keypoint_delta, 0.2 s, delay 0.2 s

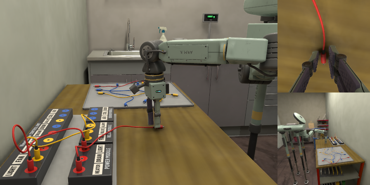R 60 326 801, 5 100 1, -24 0 97, 22. Base. Camera 357, 0 27 96, 100 0 0

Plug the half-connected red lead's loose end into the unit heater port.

R501511499499500500497500500 B500500500
